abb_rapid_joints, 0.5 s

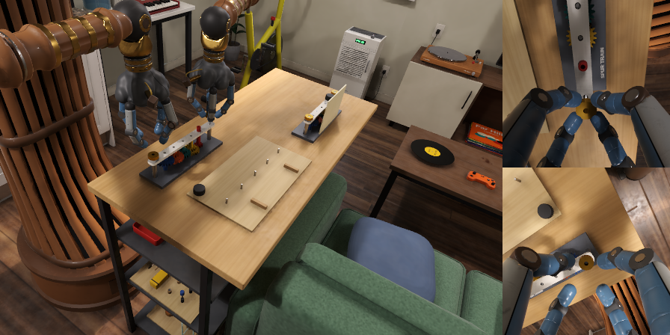R joints 42 93 -88 133 88 -90 -98, 508 -97 165, 10 -1 -99, -98 -16 -10, 49, tips 0 -35 179, 34 0 179, 0 34 179, -34 0 179. L joints 50 92 -95 128 89 -85 115, 525 161 116, -1 0 -100, -81 -59 1, 24, tips 0 22 179, 22 0 179, 0 -22 179, -22 0 179. Torso joints 328. Camera 1039 -658 703, -30 71 -64, 88 47 11
T_ROB_R: MoveAbsJ [41.9,93.3,-88.3,132.9,87.6,-89.6,-98.0], vmax, fine, tool0;
T_ROB_R: g_MoveTo 49.2;
T_ROB_R: Set_thumb [0.0,-34.6,179.2];
T_ROB_R: Set_index [33.8,-0.1,179.0];
T_ROB_R: Set_middle [0.0,34.2,179.0];
T_ROB_R: Set_ring [-34.2,-0.1,179.0];
T_ROB_L: MoveAbsJ [49.8,91.6,-94.6,128.3,88.9,-85.4,114.6], vmax, fine, tool0;
T_ROB_L: g_MoveTo 24.4;
T_ROB_L: Set_thumb [0.0,22.3,178.7];
T_ROB_L: Set_index [22.1,-0.3,179.4];
T_ROB_L: Set_middle [-0.4,-21.8,178.7];
T_ROB_L: Set_ring [-21.7,0.5,179.4];
Set_torso [328.1];

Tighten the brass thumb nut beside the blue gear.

T_ROB_R: MoveAbsJ [40.7,90.9,-91.6,129.5,88.7,-88.3,-117.6], vmax, fine, tool0;
T_ROB_R: g_MoveTo 48.9;
T_ROB_R: Set_index [34.3,-0.1,179.4];
T_ROB_R: Set_middle [0.0,34.3,179.4];
T_ROB_R: Set_ring [-34.3,-0.1,179.4];
T_ROB_L: MoveAbsJ [49.8,91.7,-94.4,128.3,89.0,-85.5,114.6], vmax, fine, tool0;
T_ROB_L: g_MoveTo 9.5;
T_ROB_L: Set_thumb [0.0,13.4,174.5];
T_ROB_L: Set_index [8.9,1.3,173.2];
T_ROB_L: Set_middle [0.5,-10.8,173.6];
T_ROB_L: Set_ring [-7.5,0.0,172.8];
Set_torso [326.9];
